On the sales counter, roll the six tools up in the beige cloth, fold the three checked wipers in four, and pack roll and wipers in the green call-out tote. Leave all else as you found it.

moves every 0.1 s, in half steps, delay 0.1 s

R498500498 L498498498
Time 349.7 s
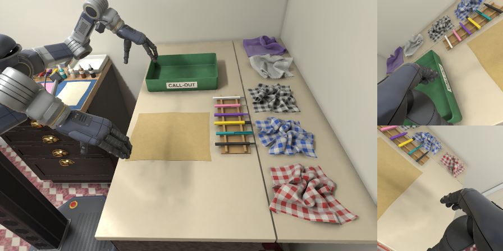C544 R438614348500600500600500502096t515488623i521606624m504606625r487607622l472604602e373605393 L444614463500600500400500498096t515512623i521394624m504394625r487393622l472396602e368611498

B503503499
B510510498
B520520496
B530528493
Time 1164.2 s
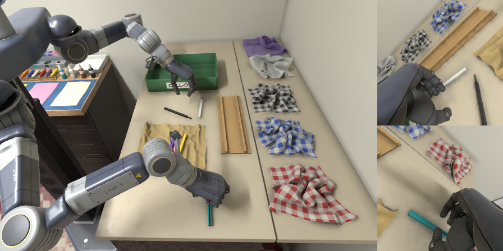C544 R505656334500600500600500497011t518528606i518565608m506544574r490540566l478540559e409619299 L485642443499600500402499518031t515476625i521431625m504430625r488430621l472428609e429600521

R498522502
R498518500
R498512500
R498506500
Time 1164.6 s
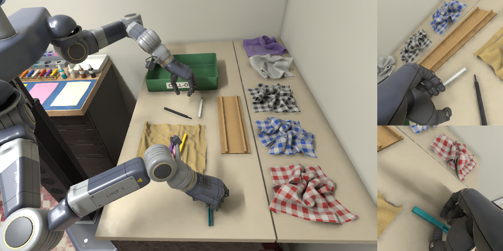C544 R504661334500600500600500497011t518528606i518565608m506544574r490540566l478540559e408622299 L485642443499600500402499518031t515476625i521431625m504430625r488430621l472428609e429600521

R498502502
hold
hold
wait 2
R498500500
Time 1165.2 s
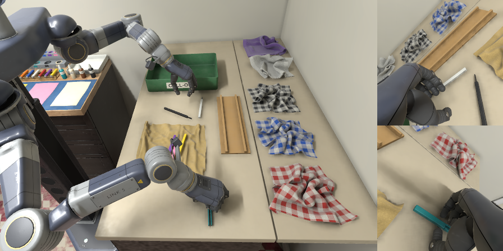C544 R504662334500600500600500497011t518528606i518565608m506544574r490540566l478540559e408623300 L485642443499600500402499518031t515476625i521431625m504430625r488430621l472428609e429600521

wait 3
Rt500505500i501495500
hold
Ri500495500
Ri500495500
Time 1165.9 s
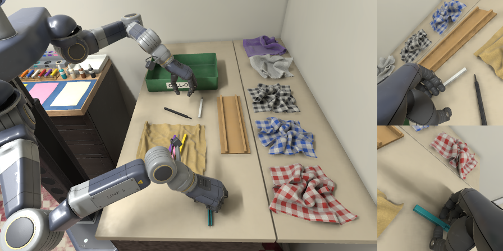C544 R504662334500600500600500497005t518532606i518561608m506544574r490540566l478540559e408623300 L485642443499600500402499518031t515476625i521431625m504430625r488430621l472428609e429600521

Ri500495500
Rt500501500i501495500
Rt500503500i501494500
Rt499500500i500499499
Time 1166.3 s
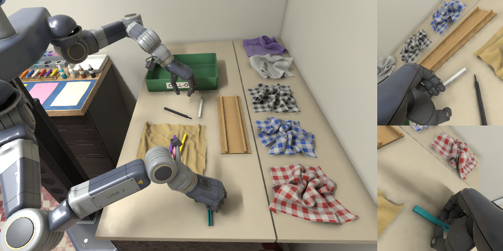C544 R504662334500600500600500497002t518534607i519556609m506544574r490540566l478540559e408623300 L485642443499600500402499518031t515476625i521431625m504430625r488430621l472428609e429600521

Rt500502498i500497497m500500499r500500499l501500499
Rt501505497i501496496m500500497r500500497l501500497
Rt501506497i501495497
R498500500t500506498i501494497m500500497r500500497
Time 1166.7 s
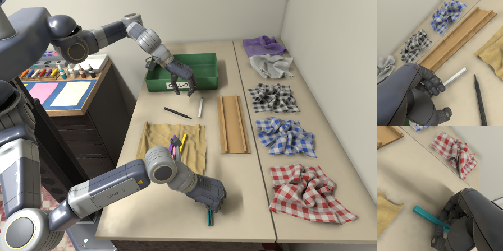C544 R504662334500600500600500497000t518534606i519556608m507544572r490540563l479540557e408623300 L485642443499600500402499518031t515476625i521431625m504430625r488430621l472428609e429600521

Rm500500497r500500497l501500498
Ri501493497m500500497l501501498
R498500502m500500497r500500497l500501498
Rm500500497r500500497l500500498
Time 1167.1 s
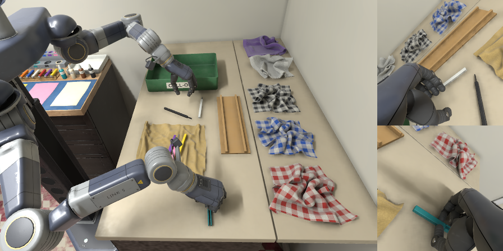C544 R505662334500600500600500497000t518535606i519555608m507544568r490540560l479540555e408623300 L485642443499600500402499518031t515476625i521431625m504430625r488430621l472428609e429600521

hold
Rt501506497m500500497r500501498l500500498
hold
hold
R498496500t501509496i502491495m500501498r499501499l500501499
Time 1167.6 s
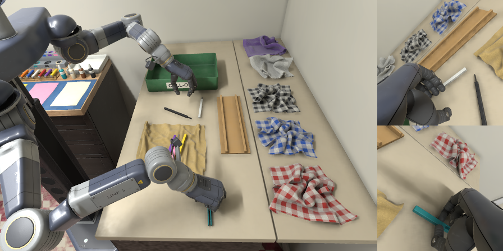C544 R504662334500600500600500497000t518534606i519555608m507544565r491541558l479540552e408623300 L485642443499600500402499518031t515476625i521431625m504430625r488430621l472428609e429600521

R498494500
R498490500t501510495i502490494r499501499l500501499
R498486502r500501499
R498484502
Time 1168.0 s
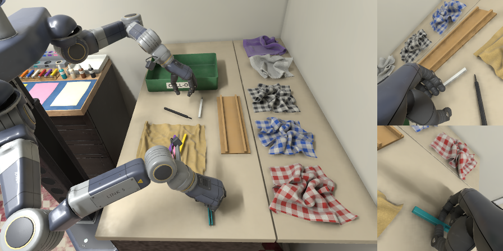C544 R504661334500600500600500497000t518535606i519555608m507545563r490542557l478541551e408623300 L485642443499600500402499518031t515476625i521431625m504430625r488430621l472428609e429600521

R498482500
R498480500
R498480500
R498484502
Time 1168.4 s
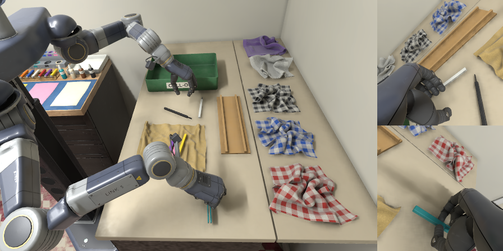C544 R504657334500600500600500497000t518535606i519555608m507545563r490542556l478542551e409621299 L485642443499600500402499518031t515476625i521431625m504430625r488430621l472428609e429600521

R498486502
R498490500
R498494500
R498496500
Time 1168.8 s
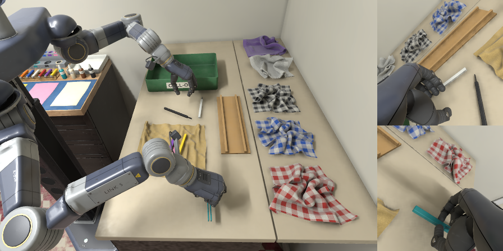C544 R504655334500600500600500497000t518535606i519555608m507545563r490542556l478542551e409620299 L485642443499600500402499518031t515476625i521431625m504430625r488430621l472428609e429600521

hold
hold
R496496506500502500500
R494492512
R491488520
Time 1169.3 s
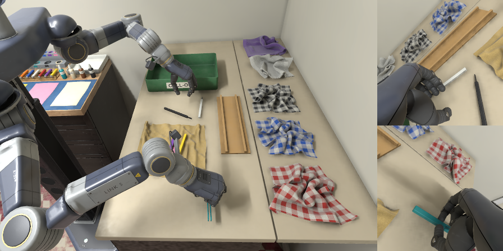C544 R504654334500600500600500497000t518535606i519555608m507545563r490542556l478542551e409620299 L485642443499600500402499518031t515476625i521431625m504430625r488430621l472428609e429600521

R489484528500502500500
R485482535498504500500e514484503
R482480543498504500500
R478482549
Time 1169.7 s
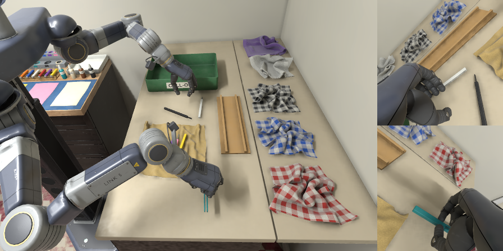C544 R502651341500600499600500495000t518535606i519555608m507545563r490542556l478542551e412617300 L485642443499600500402499518031t515476625i521431625m504430625r488430621l472428609e429600521

R474488553502502500500
R470496557500504500500
R468500563500504502500
R465504567500504502500e525498517
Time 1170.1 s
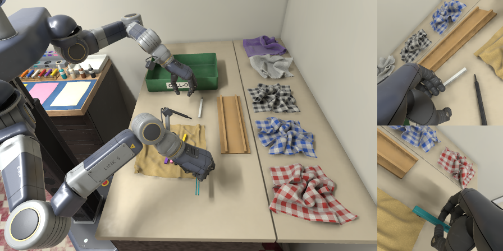C544 R496649353500600499600500492000t518535606i519555608m507545563r490542556l478542551e415618302 L485642443499600500402499518031t515476625i521431625m504430625r488430621l472428609e429600521

R463506567500504500500e525498519
R463504567e527502523
R463506567500502500500e531504527
R465506565500504500500e535502531
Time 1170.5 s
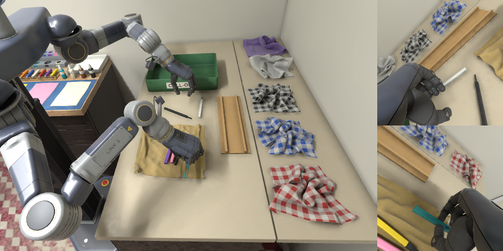C544 R489650366500600500599500490000t518535606i519555608m507545563r490542556l478542551e419618305 L485642444499600500402499518031t515476625i521431625m504430625r488430621l472428609e429600521

R468506563
R472508557500502502500
R476512549500502502500
R485514537
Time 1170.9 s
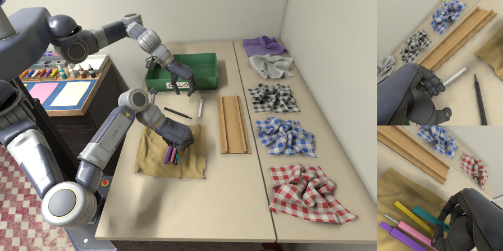C544 R482652380500600500599500487000t518535606i519555608m507545563r490542556l478542551e426619312 L485642444499600500402499518031t515476625i521431625m504430625r488430621l472428609e429600521

R491516526
R495516514
R498516506
R498512504e502498502
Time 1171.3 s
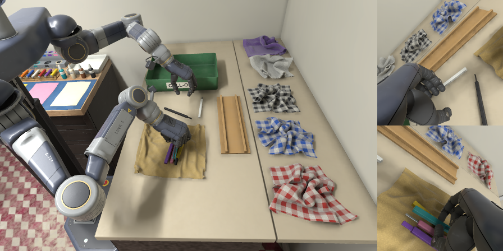C544 R480656386499600499599501487000t518535606i519555608m507545563r490542556l478542551e429621317 L485642444499600500402499518031t515476625i521431625m504430625r488430621l472428609e429600521

R498508502e500498500
R498506498
R498504498
hold
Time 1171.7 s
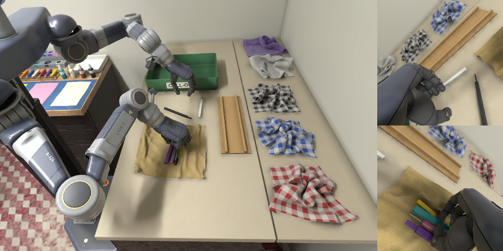C544 R480658387499600500599501487000t518535606i519555608m507545563r490542556l478542551e429622317 L485642444499600500402499518031t515476625i521431625m504430625r488430621l472428609e429600521

R498500500
R498500500500502498500
hold
R498498500500500500500
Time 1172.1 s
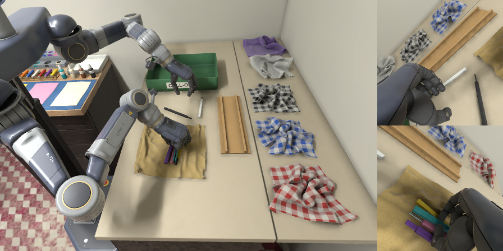C544 R480659387500600500599500486000t518535606i519555608m507545563r490542556l478542551e429622317 L485642444499600500402499518031t515476625i521431625m504430625r488430621l472428609e429600521

hold
Rt501507497i501492496r500501500
Rt500503499i500497499
Rt500499500i500501500r500499500
Rt500498500i500502500r500499500
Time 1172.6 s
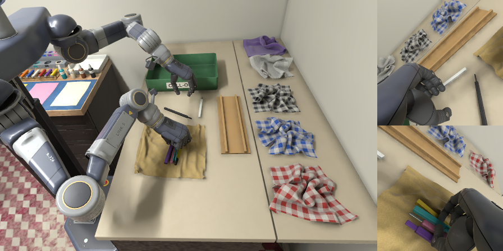C544 R480658387500600500599500486001t518535606i518555609m507545563r490543556l478542551e429622317 L485642444499600500402499518031t515476625i521431625m504430625r488430621l472428609e429600521

Rt500496500i500504500
Rt500495500i500504500
Ri499507499m500499505r500500503l500500503
Rt500499500i499505499m500498507r500499504l500499503
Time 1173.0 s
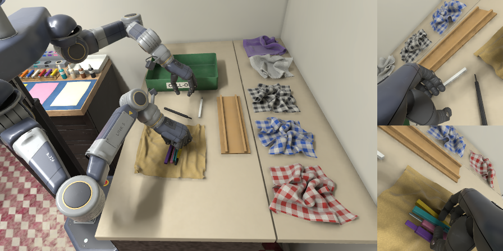C544 R480658387500600500599500486006t518531606i518559609m507545563r490542556l478542551e429622317 L485642444499600500402499518031t515476625i521431625m504430625r488430621l472428609e429600521

Rt500501500m500498508r500499508l501498506
Rm500500506
Rm500501504l500500503
Rr500500502l500500502
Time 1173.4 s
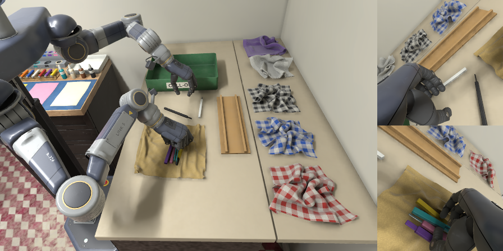C544 R480658387500600500599500486009t518530606i518564608m507543571r490540563l479540557e429622317 L485642444499600500402499518031t515476625i521431625m504430625r488430621l472428609e429600521

Rm499500502r500500502l500500502
hold
hold
Rl500499501
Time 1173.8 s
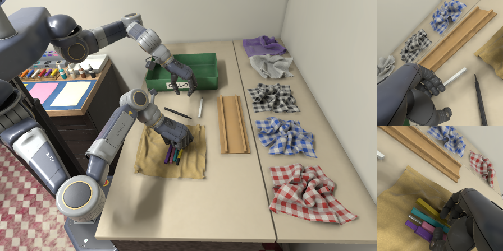C544 R480658387500600500599500486009t518530606i518564608m506543574r490540566l479540559e429622317 L485642444499600500402499518031t515476625i521431625m504430625r488430621l472428609e429600521

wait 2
Lt500501500i500498500m500501499
Lt500508501i499489502m500509494r500505498l500501500
Lt500521502i497476502m501522478r501518486l503514495
Lt500530500i495472500m502522463r502529466l507530479
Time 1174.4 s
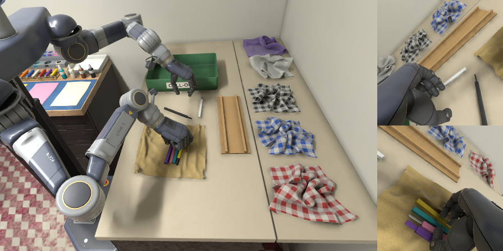C544 R480658387500600500599500486009t518530606i518564608m506543574r490540566l478539560e429622317 L485642444499600500402499518035t515480625i521424627m504436622r488433620l472429609e429600521

Lt500528497i495475496m502516459r502524456l507531461
Lm501505472r502512463l504517460
Lr501502478
Lt500503499m500500495l500500489
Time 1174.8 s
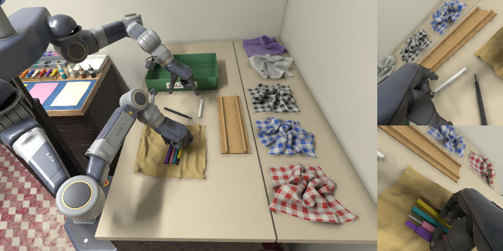C544 R480658387500600500599500486009t518530606i518564608m506543574r490540566l478539560e429622317 L485642444499600500402499518069t515510624i515395624m506456578r490460573l479462568e429600521

Lr500499496l500500498
R498496500 Lt500488501i500508501r500500498l500500496
R498492500 L502500498t500484500i500511502
R498488500 L506500498t500484497i500513501r500500499
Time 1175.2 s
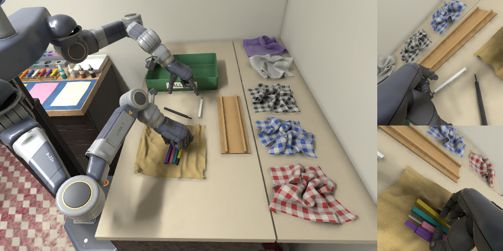C544 R480658387500600500599500486009t518530606i518564608m506543574r490540566l478539560e429622317 L486642444499600500402499518063t515506624i515399625m506456575r490460567l479461562e429600521

R498482500 L508502498t500489492i500513493
R498476496 L512502496t501488484i500511490
R500472490500498500500 L516502497500498498500t501490486i501512483
R503472478500496500500 L516502497t501488490i501510488
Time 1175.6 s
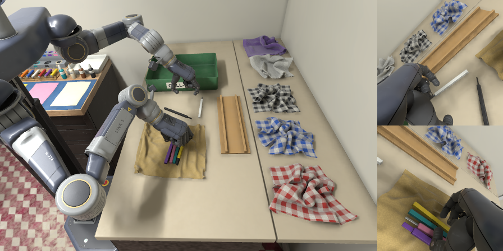C544 R481654386500600500599500487009t518530606i518564608m506543574r490540566l478539560e430620317 L488643443499600500402499518037t516488613i515416618m506456575r490460566l479461560e430601520

R507474466500494500500 L516504495t501489496i501510492
R510476456500492500500e475486465 L516504495500498500500t501490499i501510498
R512480446500492500500e468486459 L516502495i501505500
R514480443500490500500 L516502495t500499499i501504499m500500498r500500499l500500499
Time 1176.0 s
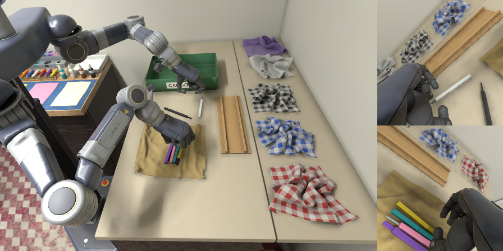C544 R483648376500600499600500493009t518530606i518564608m506543574r490540566l478539560e424617309 L493644442500600500401500517016t517475607i517430608m506456575r490460566l479461560e433602517

R514482443502490498500 L516502497500498498500t499504500i500503500m500500499r499500500
R514482441502490498500 L516502497t500501500i500504500
R512482440500490500500 L516504497t500498500
R514482443500490500500 L516504497500498500500t501496500m500500501l501500500
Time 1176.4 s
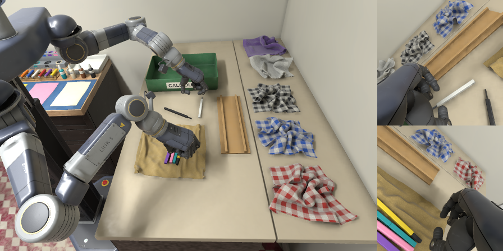C544 R486645365500600500600500500009t518530606i518564608m506543574r490540566l478539560e418617304 L497644441500600500401500516017t517476607i517433608m506456574r490460566l478461559e434602516

R514482443500490500500e471490479 L516502497t500498499i500503499r501500500e512496490
R512482446500492500500e475488481 L516502497t501491497i502510496m500500498r501499498l501500499
R510484454500492498500 L512504496t500498500i500501500m500501500r501500500l500500501
R507488466500494498500 L510506498t500496499i500503499m500500499r500500499l500500499
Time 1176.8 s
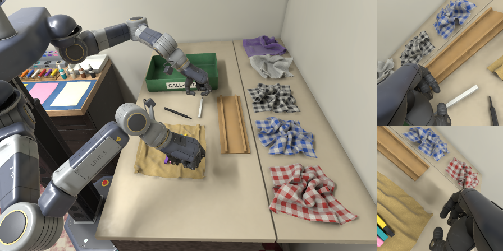C544 R490641353500600500600500507009t518530606i518564608m506543574r490540566l478539560e411615299 L501645440500600500401500515007t517470605i518439606m506456573r490460565l479461559e436602514

R505492476500496500500 L506508500500498498500t500503502i499495502m500500502r500500501l500500501
R503496486 L502510500
L498512500500500500500m500500501
L498512502
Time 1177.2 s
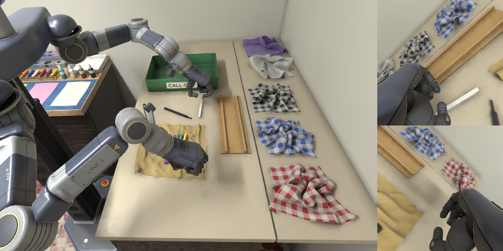C544 R491640348500600500600500510009t518530606i518564608m506543574r490540566l478539560e408615297 L502648440500600500401500514010t517471606i518436607m506456575r490460566l479461560e437603513

L498512502
L498512502
R498498502 L498512500
L498512500
